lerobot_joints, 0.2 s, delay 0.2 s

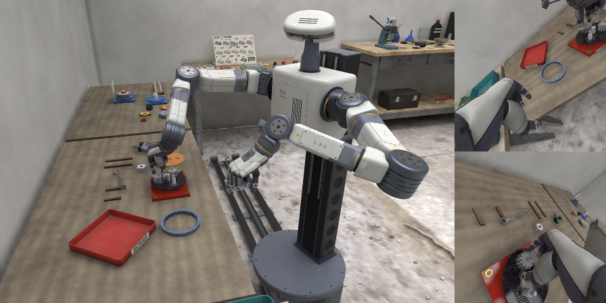R joints 97 22 -114 82 -104 98 -41, 606 -195 66, 0 0 -100, 17 -99 0, 33, tips 15 14 124, 15 80 125, 6 44 74, -10 40 66, -21 39 59. L joints 71 61 -63 125 64 -76 41, 501 202 163, 0 0 -100, -94 34 0, 33, tips 15 -14 124, 15 -79 125, 6 -44 74, -9 -40 66, -21 -39 59. Torso joints 612. Base. Camera 1007 895 705, -49 -75 -44, -83 55 -1
{"right_j1.pos": 97.4, "right_j2.pos": 22.0, "right_j3.pos": -114.1, "right_j4.pos": 81.7, "right_j5.pos": -104.0, "right_j6.pos": 98.3, "right_j7.pos": -40.7, "right_grip.pos": 34, "right_thumb_x.pos": 14.5, "right_thumb_y.pos": 14.2, "right_thumb_z.pos": 124.3, "right_index_x.pos": 14.6, "right_index_y.pos": 79.8, "right_index_z.pos": 125.4, "right_middle_x.pos": 6.4, "right_middle_y.pos": 44.0, "right_middle_z.pos": 74.5, "right_ring_x.pos": -9.8, "right_ring_y.pos": 40.1, "right_ring_z.pos": 66.1, "right_little_x.pos": -21.5, "right_little_y.pos": 38.7, "right_little_z.pos": 59.4, "left_j1.pos": 71.1, "left_j2.pos": 61.4, "left_j3.pos": -62.8, "left_j4.pos": 125.1, "left_j5.pos": 64.3, "left_j6.pos": -75.5, "left_j7.pos": 41.4, "left_grip.pos": 34, "left_thumb_x.pos": 15.1, "left_thumb_y.pos": -13.8, "left_thumb_z.pos": 124.2, "left_index_x.pos": 15.2, "left_index_y.pos": -79.4, "left_index_z.pos": 125.4, "left_middle_x.pos": 6.4, "left_middle_y.pos": -43.7, "left_middle_z.pos": 74.4, "left_ring_x.pos": -9.4, "left_ring_y.pos": -39.9, "left_ring_z.pos": 66.2, "left_little_x.pos": -21.0, "left_little_y.pos": -39.2, "left_little_z.pos": 59.4, "t1.pos": 611.7, "forward.pos": 0.0, "left.pos": 0.0, "turn_left.pos": 0.0}

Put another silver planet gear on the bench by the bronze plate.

{"right_j1.pos": 96.8, "right_j2.pos": 21.9, "right_j3.pos": -114.3, "right_j4.pos": 81.6, "right_j5.pos": -104.5, "right_j6.pos": 97.6, "right_j7.pos": -40.5, "right_grip.pos": 34, "right_thumb_x.pos": 14.5, "right_thumb_y.pos": 14.5, "right_thumb_z.pos": 124.3, "right_index_x.pos": 14.6, "right_index_y.pos": 79.7, "right_index_z.pos": 125.4, "right_middle_x.pos": 6.4, "right_middle_y.pos": 44.0, "right_middle_z.pos": 74.6, "right_ring_x.pos": -9.8, "right_ring_y.pos": 40.2, "right_ring_z.pos": 66.2, "right_little_x.pos": -21.3, "right_little_y.pos": 38.7, "right_little_z.pos": 59.5, "left_j1.pos": 71.1, "left_j2.pos": 61.5, "left_j3.pos": -62.8, "left_j4.pos": 125.1, "left_j5.pos": 64.3, "left_j6.pos": -75.5, "left_j7.pos": 41.4, "left_grip.pos": 35, "left_thumb_x.pos": 15.6, "left_thumb_y.pos": -13.3, "left_thumb_z.pos": 124.1, "left_index_x.pos": 15.0, "left_index_y.pos": -79.2, "left_index_z.pos": 125.5, "left_middle_x.pos": 6.5, "left_middle_y.pos": -44.0, "left_middle_z.pos": 74.4, "left_ring_x.pos": -9.5, "left_ring_y.pos": -39.9, "left_ring_z.pos": 66.3, "left_little_x.pos": -20.5, "left_little_y.pos": -39.6, "left_little_z.pos": 59.2, "t1.pos": 611.8, "forward.pos": 0.0, "left.pos": 0.1, "turn_left.pos": 0.0}
